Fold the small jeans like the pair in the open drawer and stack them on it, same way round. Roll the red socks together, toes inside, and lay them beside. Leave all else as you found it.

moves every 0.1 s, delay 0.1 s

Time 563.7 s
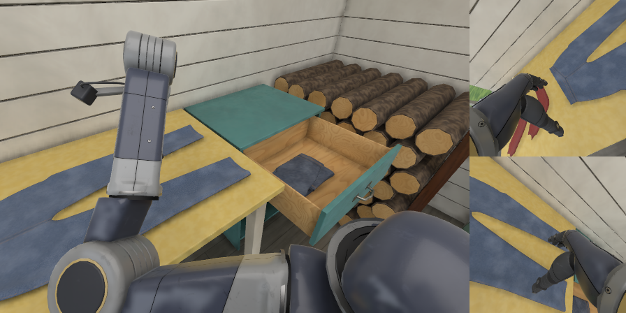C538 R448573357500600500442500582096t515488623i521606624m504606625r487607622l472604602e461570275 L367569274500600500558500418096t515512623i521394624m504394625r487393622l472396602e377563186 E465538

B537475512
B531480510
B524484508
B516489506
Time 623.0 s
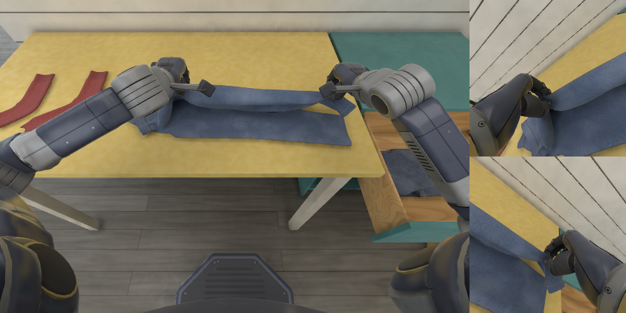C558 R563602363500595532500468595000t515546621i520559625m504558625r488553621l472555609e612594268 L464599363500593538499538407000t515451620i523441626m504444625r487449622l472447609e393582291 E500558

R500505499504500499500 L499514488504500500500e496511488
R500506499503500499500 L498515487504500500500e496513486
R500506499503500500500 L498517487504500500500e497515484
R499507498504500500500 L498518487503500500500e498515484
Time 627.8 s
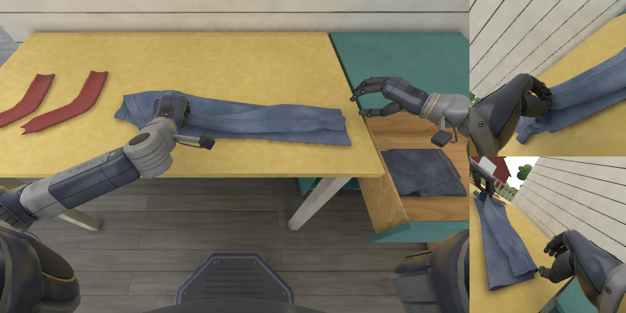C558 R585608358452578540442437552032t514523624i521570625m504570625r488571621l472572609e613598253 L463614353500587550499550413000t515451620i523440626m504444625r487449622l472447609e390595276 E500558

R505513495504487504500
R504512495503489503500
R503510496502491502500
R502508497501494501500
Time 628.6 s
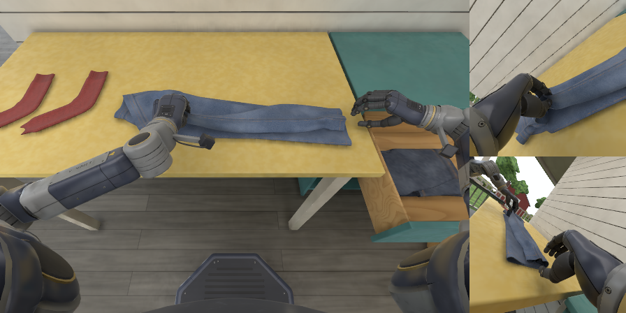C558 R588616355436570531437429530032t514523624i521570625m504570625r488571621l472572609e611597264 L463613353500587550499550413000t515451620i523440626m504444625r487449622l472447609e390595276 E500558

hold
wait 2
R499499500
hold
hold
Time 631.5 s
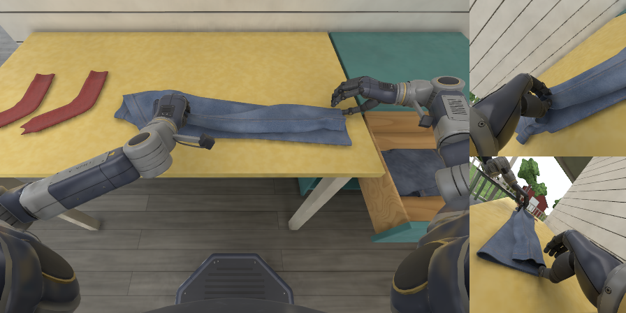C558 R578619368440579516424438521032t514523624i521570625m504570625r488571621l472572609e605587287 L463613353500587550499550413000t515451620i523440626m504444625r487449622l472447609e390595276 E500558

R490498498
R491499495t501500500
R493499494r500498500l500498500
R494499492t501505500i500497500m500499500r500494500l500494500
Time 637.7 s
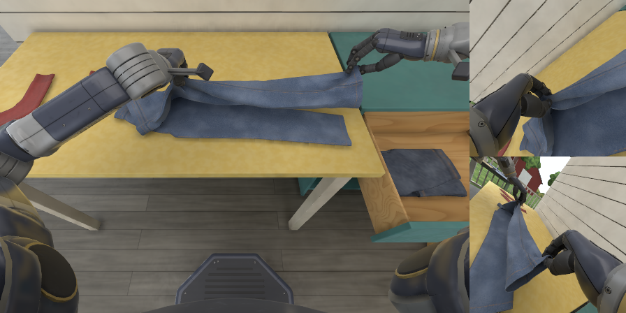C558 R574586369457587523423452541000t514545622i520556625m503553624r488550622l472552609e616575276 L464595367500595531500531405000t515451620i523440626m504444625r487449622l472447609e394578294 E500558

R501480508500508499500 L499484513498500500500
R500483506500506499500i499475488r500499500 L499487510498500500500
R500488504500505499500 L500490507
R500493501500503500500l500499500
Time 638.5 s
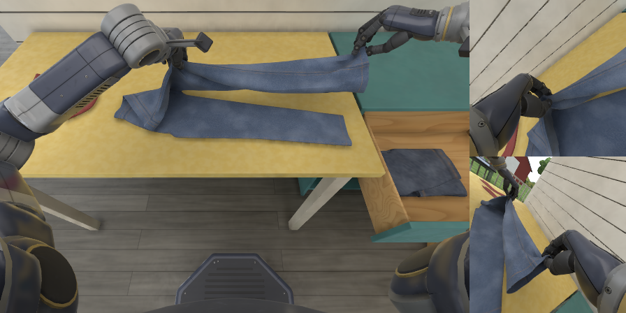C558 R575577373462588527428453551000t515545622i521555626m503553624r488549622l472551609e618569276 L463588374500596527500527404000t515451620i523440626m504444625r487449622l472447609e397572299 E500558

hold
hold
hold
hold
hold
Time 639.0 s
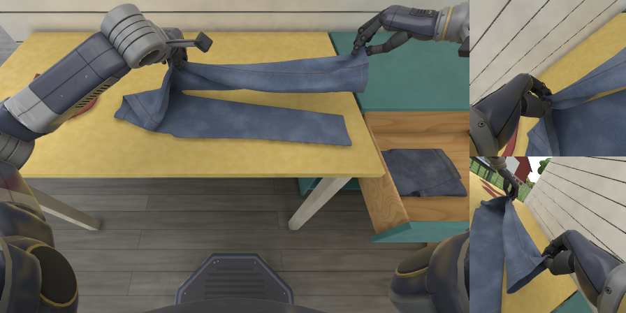C558 R575577373462588527428453551000t515545622i521555626m503553624r488549622l472551609e618569276 L463588373500596528500528404000t515451620i523440626m504444625r487449622l472447609e397572299 E500558

hold
hold
hold
hold
R499502500 L499500499
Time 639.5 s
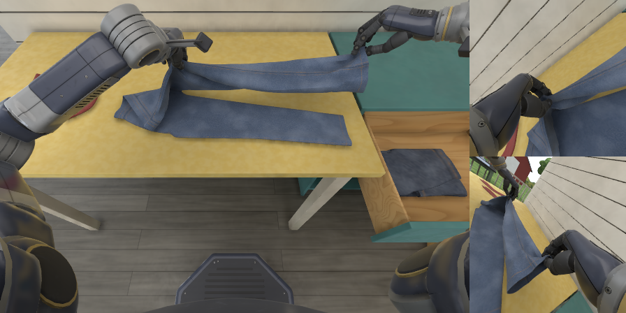C558 R575577373462588527428453551000t515545622i521555626m503553624r488549622l472551609e618569276 L463588373500596528500528404000t515451620i523440626m504444625r487449622l472447609e397572299 E500558

R499506500 L499501499
R499510501 L499503498
R500512502501500501500 L499504498
R499516502 L499504498
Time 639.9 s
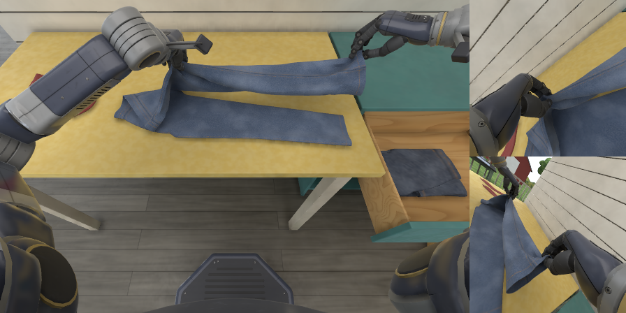C558 R575581374461588527428453551000t515545622i521555626m503553624r488549622l472551609e618570276 L463589373500596528500528404000t515451620i523440626m504444625r487449622l472447609e397573299 E500558

R499519503501499502500e496511502 L499505498501501500500
R499523504501499502500e495512503 L500507497
R499525504502500502500e494516503 L500508496501500500500
R498527504502500502500e493517503 L499508496502500500500
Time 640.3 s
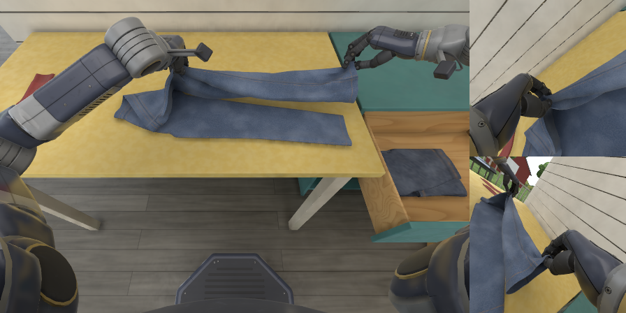C558 R574590376458586528429450549000t515545622i521555626m503553624r488549622l472551609e616576276 L464592373500596528499528404000t515451620i523440626m504444625r487449622l472447609e396575297 E500558

R498526504502499502500 L499509497502500500500
R499525504501499502500 L499510497
R499525505501499502500 L500510496501500500500
R499525505502499502500 L500510496502500500500
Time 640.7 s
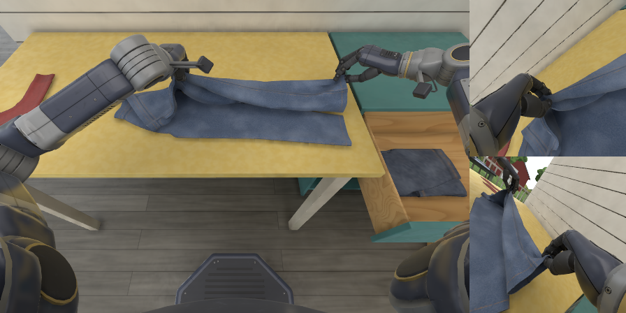C558 R574602378455584530430446547000t515545622i521555626m503553624r488549622l472551609e613583277 L463596372500595530500530405000t515451620i523440626m504444625r487449622l472447609e396578296 E500558

R498525504502499502500 L499510496e497506495
R498522503501499501500 L499509496501500500500e497503496
R499518503501499501500 L500508495501500500500
R499515502501499501500 L500507496
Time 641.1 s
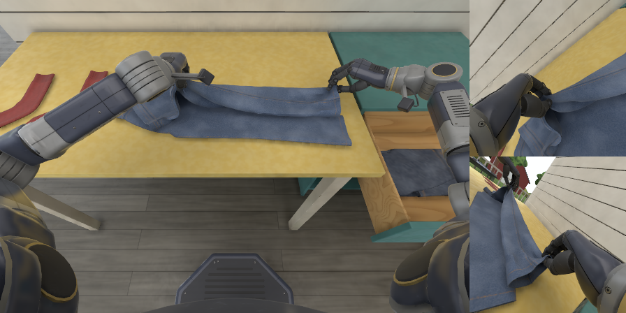C558 R573613381452582531431443545000t515545622i521555626m503553624r488549622l472551609e609589280 L464601371500595533500533405000t515451620i523440626m504444625r487449622l472447609e395581294 E500558

R499513502501499501500 L500506497501500500500
R499509501e497500505 L499504498
R499506500 L499503498
hold
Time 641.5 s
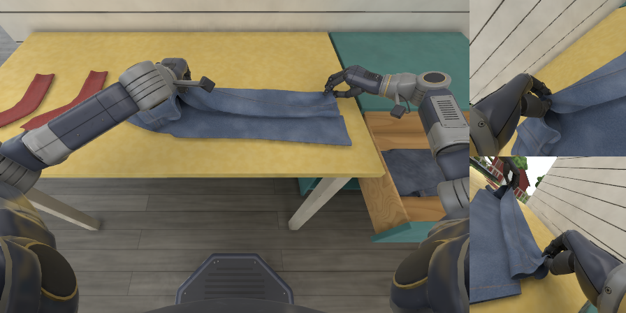C558 R573618382451581531431442543000t515545622i521555626m503553624r488549622l472551609e606590282 L464604370500594533500533406000t515451620i523440626m504444625r487449622l472447609e395583292 E500558

hold
hold
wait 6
R499499499500500501500
hold
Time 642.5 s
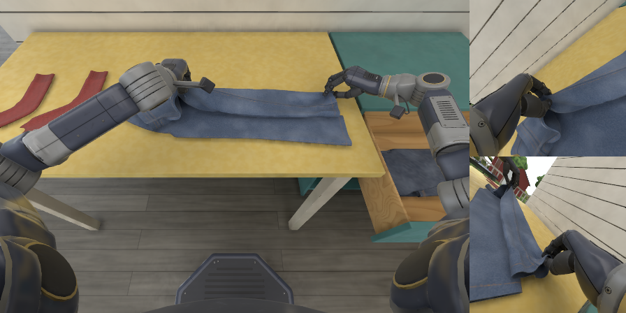C558 R573618382451581531431442543000t515545622i521555626m503553624r488549622l472551609e606590282 L464604370500594533500533406000t515451620i523440626m504444625r487449622l472447609e395583292 E500558

hold
R500499499
hold
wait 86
R498500499501498500500
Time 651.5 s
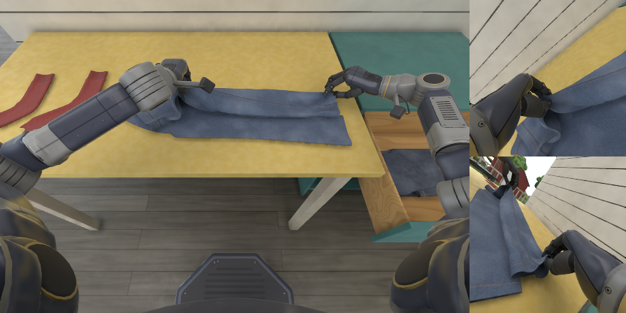C558 R573618382450581531432441543000t515545622i521555626m503553624r488549622l472551609e606590282 L464604370500594533500533406000t515451620i523440626m504444625r487449622l472447609e395583292 E500558

R497501500501496501500t505527485i498481491m502494497r500502500l500502500
R496502500501495501500t502508497i499493497m501500500r500507500l500506500
R496501500501495501500t499492501i498502499m501505501r500508500l500510500
R497500500501496501500t498487502i495507500m500509501r500508500l500507500
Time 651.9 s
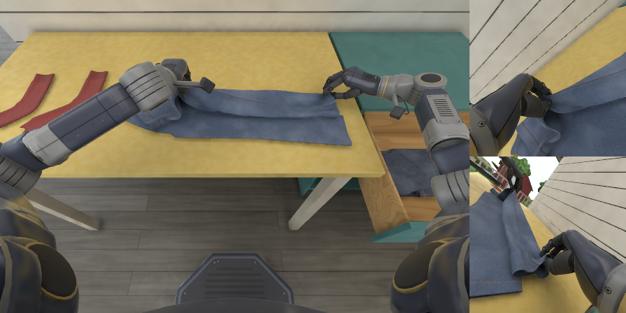C558 R572619382447580529430440538000t515544622i523556625m504555624r488555622l472557609e604590286 L464604370500594533500533406000t515451620i523440626m504444625r487449622l472447609e395583292 E500558

R498500499500496501500i497504500m500506501l500505500
R498500498500495500500t500489502i498507501m500507501r500507500l500507500
R498499497501494500500t500494500i499504500r500506500
R497498495501494501500t500495500i501505500m500505500r500506500l500506500
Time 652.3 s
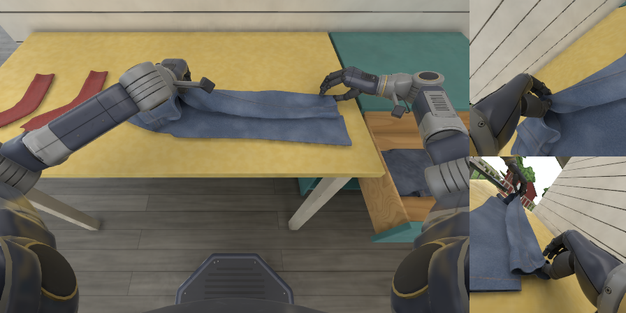C558 R571620382445579526428439533017t515531624i520562626m504563625r488562622l472564609e602588289 L464604370500594533500533406000t515451620i523440626m504444625r487449622l472447609e395583292 E500558

R497498494500494501500t500498500
R497499493500494501500t500497500i500504500m500504500r500504500l500504500
R498499493500494500500r500503500
R498499493t500498500i500502500
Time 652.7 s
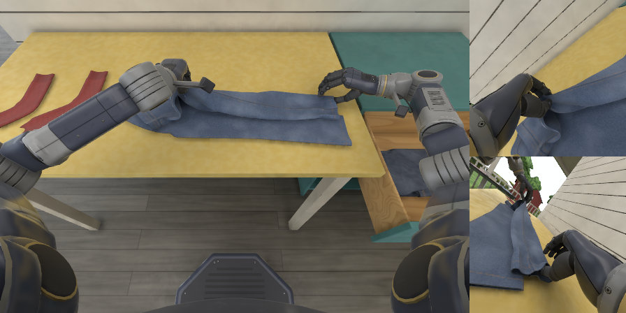C558 R570620379441578521426438526026t515527624i521567625m504567625r488567622l472569609e600586293 L464604370500594533500533406000t515451620i523440626m504444625r487449622l472447609e395583292 E500558

R498499492500499500500
R499499492
R499499492
R499499492
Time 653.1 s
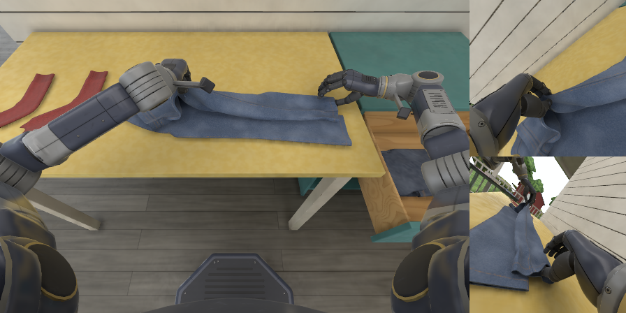C558 R570619377441578520425438524028t515526624i521568625m504569626r488569622l472570609e601587292 L464604370500594533500533406000t515451620i523440626m504444625r487449622l472447609e395583292 E500558

R499499493
R500499493
R500500492
hold
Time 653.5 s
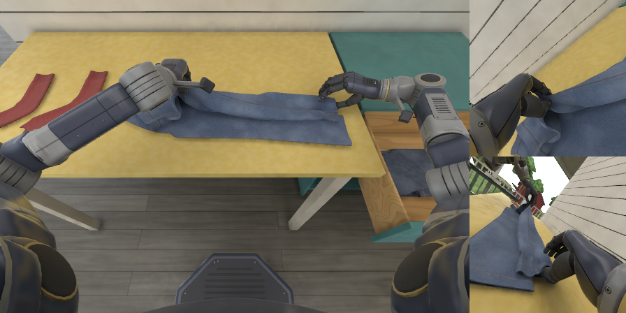C558 R570619374441578519425438524028t515526624i521568625m504569626r488569622l472570609e603589288 L464604370500594533500533406000t515451620i523440626m504444625r487449622l472447609e395583292 E500558

hold
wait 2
R499498497500499500500
R500498495500497500500
R500499492500496500500
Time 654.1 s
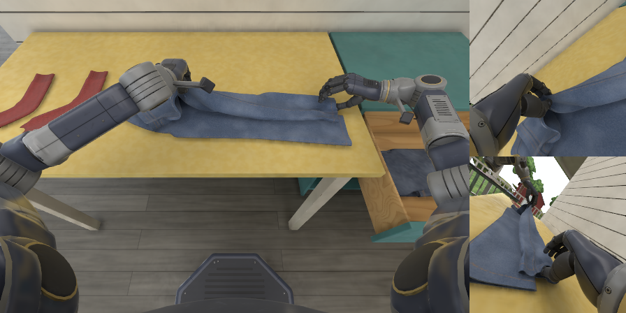C558 R570619373441578519425438524028t515526624i521568625m504569626r488569622l472570609e603589287 L464604370500594533500533406000t515451620i523440626m504444625r487449622l472447609e395583292 E500558

R499499491500495500500e501494503
R499499490500494500500
R499498490500494499500
R498499490500494499500
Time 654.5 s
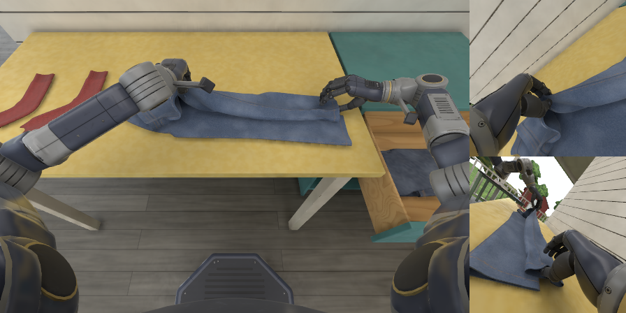C558 R570619370440578515424438518028t515526624i521568625m504569626r488569622l472570609e604588288 L464604370500594533500533406000t515451620i523440626m504444625r487449622l472447609e395583292 E500558

R499499490500494500500
R499499492500495500500
R499498494500497500500
R499499496
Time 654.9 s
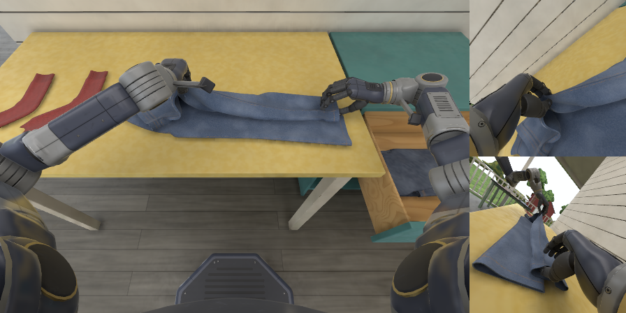C558 R570619366439579510422438512028t515526624i521568625m504569626r488569622l472570609e603587289 L464604370500594533500533406000t515451620i523440626m504444625r487449622l472447609e395583292 E500558

hold
hold
hold
R500499500t500503500i500498500m500499500r500494500l500494500
Rt501512498i500494499m500496499
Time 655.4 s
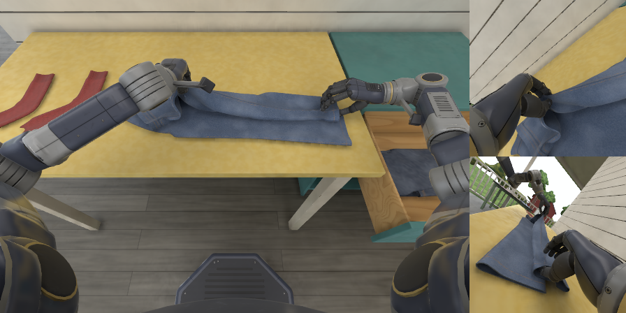C558 R570619365439579509422438511028t515526624i521568625m504569626r488569622l472570609e603587289 L464604370500594533500533406000t515451620i523440626m504444625r487449622l472447609e395583292 E500558

R500499500t500503500i500498500m500499500
R500500500t501513496i500493498m500495498r500497500l500497500
R500500501t500499501i500498500m500497500r500499500l500499500
R500499501t500503500i500498500m500499500r500498500l500498500
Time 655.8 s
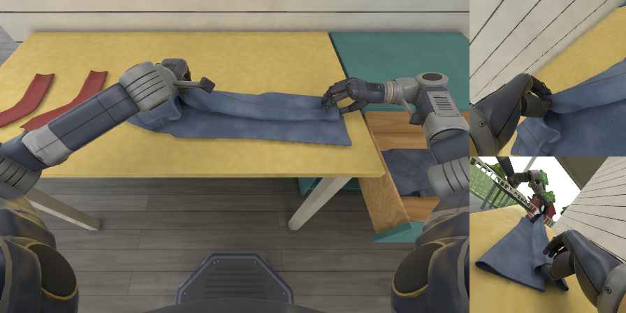C558 R570619366439579509422438511017t515533623i521564625m504566625r488562622l472564609e603587289 L464604370500594533500533406000t515451620i523440626m504444625r487449622l472447609e395583292 E500558

R500499501t501513495i499493498m500496499r500498500
R501500500t500501501i500497501m500496501r500496500l500496500
R500500500t499498502
R500500500i500499501m500497501r500495500l501494500
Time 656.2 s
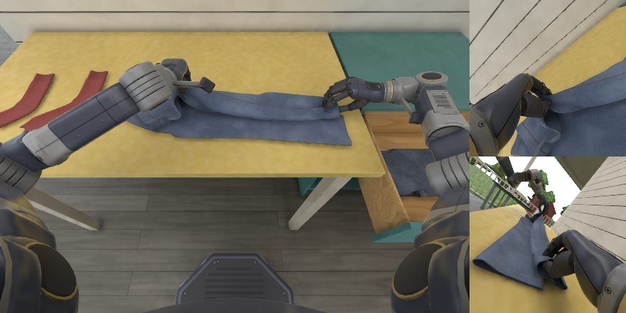C558 R571619367439579509422438511002t516542621i521558624m504561624r488560622l472562609e602586291 L464604370500594533500533406000t515451620i523440626m504444625r487449622l472447609e395583292 E500558

R500500500t500501501i500495500m500495500r500495500l501494500
R500499500t500504500i500495500m500494500r500495500l500494500
Rt500505500i500495500m500494500r500495500l500494500
R500499499t500504500i500494500m500494500r500495500l500494500
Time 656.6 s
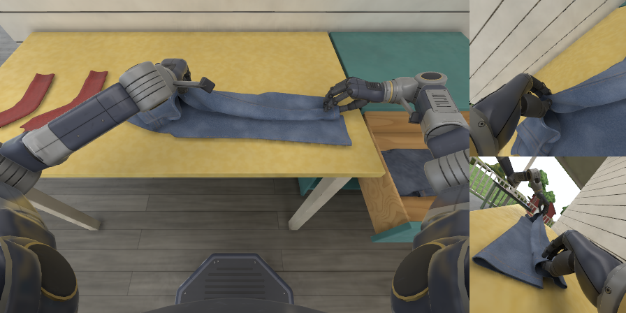C558 R571620367439579509422438511002t515538624i521555626m504556626r488554622l472555610e601585292 L464604370500594533500533406000t515451620i523440626m504444625r487449622l472447609e395583292 E500558

Rt500505500i500494499m500494499r500495500
Rt500507499i500493498m500494499
Rt500508499i500495499m500498499
Rt502523490i498486494m501493496
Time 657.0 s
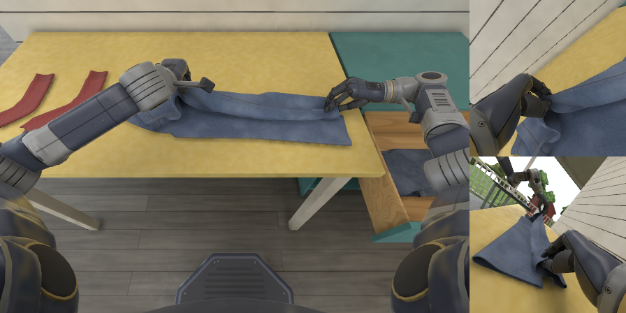C558 R571620367439579509422438511000t515539626i522552626m504550626r488548622l472549610e601585292 L464604370500594533500533406000t515451620i523440626m504444625r487449622l472447609e395583292 E500558

Rt505539479i497477489m501489493
Rt507546471i497474486m501486492
hold
Rt507542473
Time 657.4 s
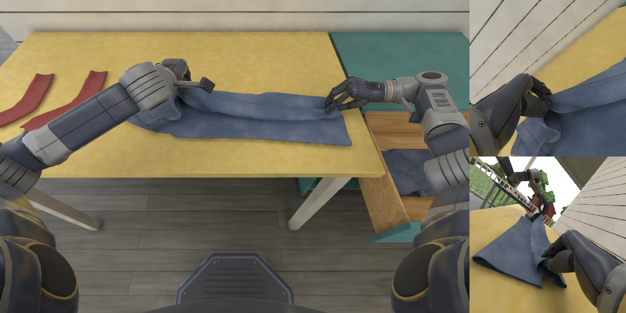C558 R571620367439579509422438511000t514543624i521551626m503549625r488547622l472549610e601585292 L464604370500594533500533406000t515451620i523440626m504444625r487449622l472447609e395583292 E500558

hold
hold
R499496499500501499500 L499498499
R500492499500502499500 L499497500
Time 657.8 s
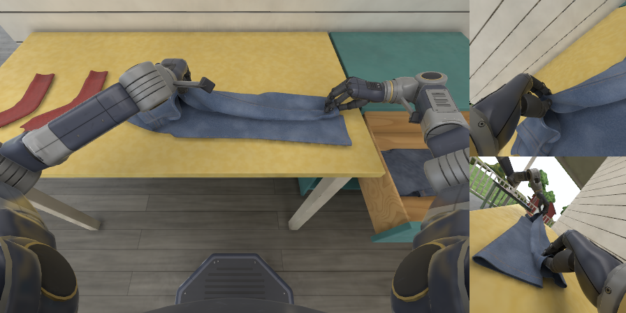C558 R571619367439579509422439512000t515545624i522552626m505550625r488547622l472549610e602585291 L464603370500594533500533406000t515451620i523440626m504444625r487449622l472447609e395583292 E500558

R501488499500504499500 L500494500
R501484500500506498500 L500492501
R501479501500508498500t506540474 L499490501
R502476501499509498500 L499489502
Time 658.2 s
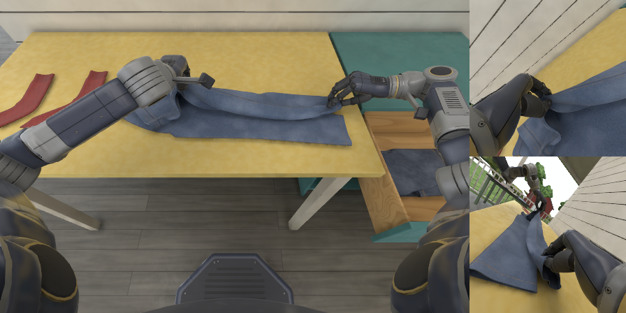C558 R572614368442580513421441517000t515545624i522552626m505550626r488547622l472549610e605586288 L464601370500594533500533406000t515451620i523440626m504444625r487449622l472447609e395582293 E500558

R502474500499510498500e514495483 L500488502501500500500
R501474500500510498500 L500488502
R502474500500510497500 L499488502
R502474501499510497500 L499488503
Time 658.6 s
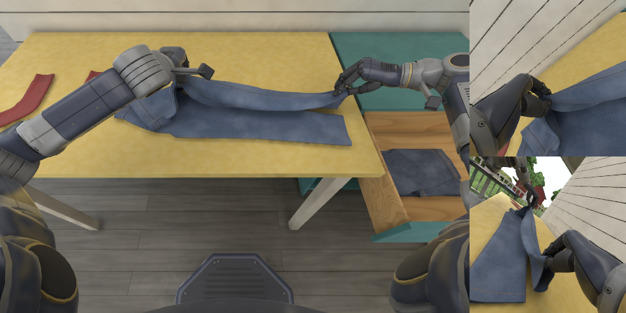C558 R573604369447583520423444529000t516545624i522553626m505550626r488547622l472549610e611585280 L464596372500594534500534406000t515451620i523440626m504444625r487449622l472447609e395580294 E500558

R501476501499509498500 L499489502
R501480500500508498500 L499491501e500493503
R502485500500506499500 L499493501e499493502
R501490500500504499500 L499494501
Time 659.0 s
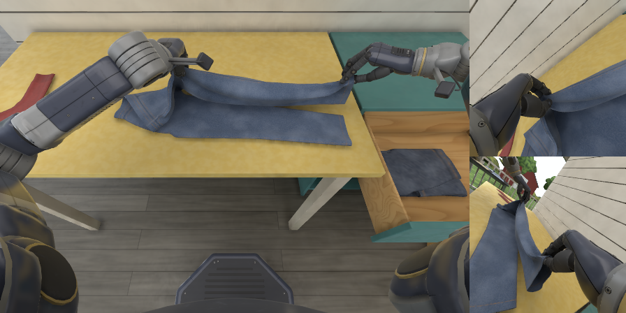C558 R574594370453585526426447541000t516545624i522553626m505550626r488547622l472549610e615582275 L463592373500594534500534406000t515451620i523440626m504444625r487449622l472447609e395576296 E500558

R500494499
R499497499
hold
hold
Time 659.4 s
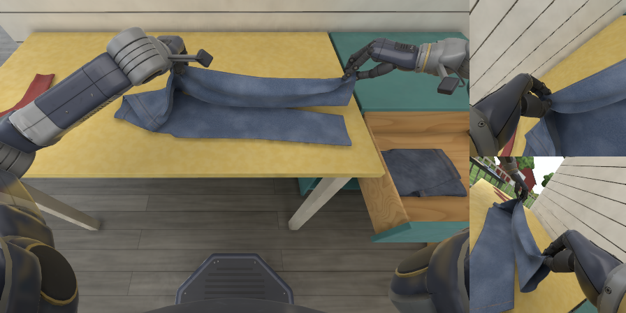C558 R574593370454585526426447542000t516545624i522553626m505550626r488547622l472549610e615581274 L463591373500594534500534406000t515451620i523440626m504444625r487449622l472447609e396576296 E500558

hold
hold
hold
hold
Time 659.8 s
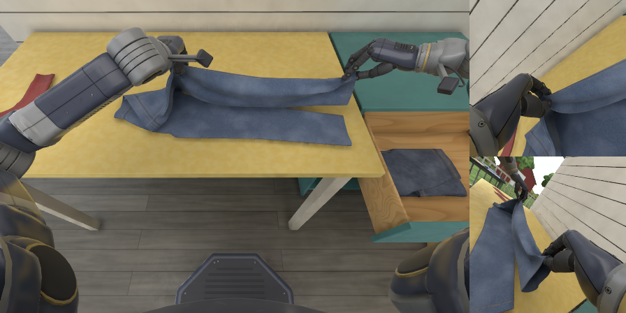C558 R574593370454585527426447542000t516545624i522553626m505550626r488547622l472549610e615581274 L463591373500594534500534406000t515451620i523440626m504444625r487449622l472447609e395576296 E500558

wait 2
R500499499500501500500
R500501501 L500499501501500500500
R500503504500502500500e499499503 L500499503
R501505507501502501500e498500504 L499500505502500500500
R502506508501503502500 L498500506
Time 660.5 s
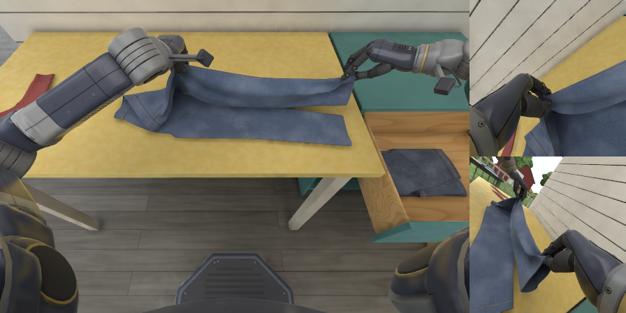C558 R575594372454584528428446543000t516545624i522553626m505550626r488547622l472549610e615581275 L464591375500593536499536407000t515451620i523440626m504444625r487449622l472447609e396576297 E500558

R501508509501504502500 L498500507502500500500
R502510509502505502500 L499500507503500500500
R501512506502505502500 L499502504504500500500
R501513502502505503500 L499503501504500500500
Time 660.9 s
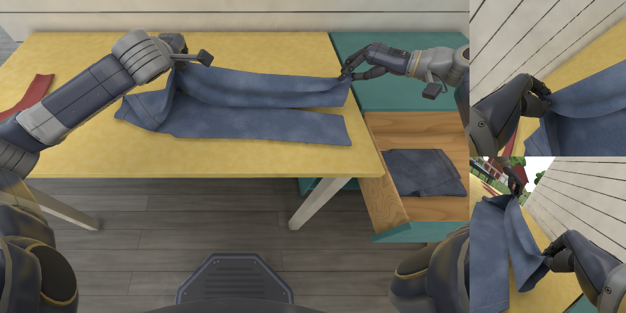C558 R575599376453582532433443547000t516545624i522553626m505550626r488547622l472549610e613585275 L463592378500592539499539408000t515451620i523440626m504444625r487449622l472447609e396577296 E500558

R500514496502505502500 L499506496504500500500
R500514491502504501500 L499510492504500500500
R500514485501503501500e500513482 L498514487504500500500
R500513481501503501500e501513478 L498516483503499500500
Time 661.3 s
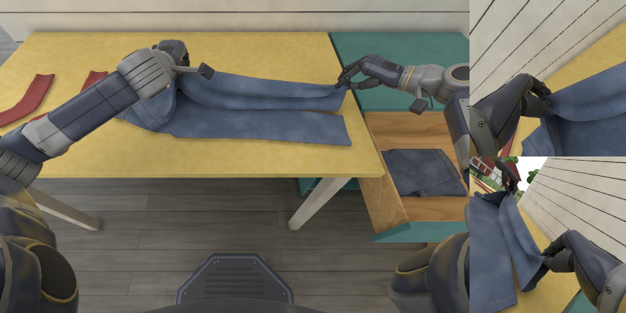C558 R576605374453580537437440549000t516545624i522553627m505550626r488547622l472549610e612591271 L463596376500590544499544410000t515451620i523440626m504444625r487449622l472447609e396581294 E500558

R500512480501503501500e499515477 L498517482503499499500
R499512480501503501500e497516478 L498517482503500500500
R499511480501503501500e496515479 L499515483
R499511480501502502500e495513479 L499514483501500500500
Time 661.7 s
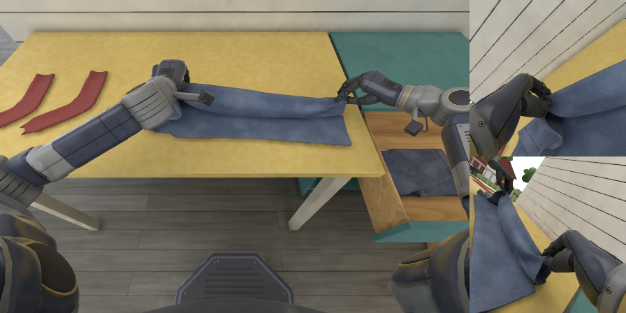C558 R575610366453579540440438551000t516546624i522553627m505550626r488547622l472549610e612597261 L463603369500588548500548412000t515451620i523440626m504444625r487449622l472447609e394588288 E500558

R500510479501501501500 L498514483502500500500
R499510479501501501500 L499514483e496511485
R499508479501501501500 L499514483501500500500e497510486
R499507478 L499513483501500500500e497510485
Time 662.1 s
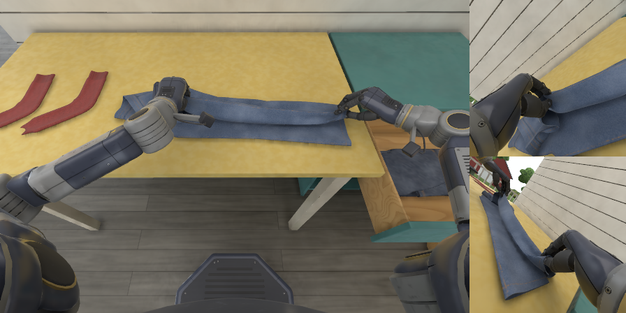C558 R575615358453577543443436551000t516546624i522553627m505550626r488547622l472549610e609604251 L463609362500587550500550413000t515451620i523440626m504444625r487449622l472447609e392594281 E500558

R499507478500501500500 L499513482e498510485
R499507479 L499512482e498509486
R500506480 L499511484e498507488
R500505482 L499510486e498505489
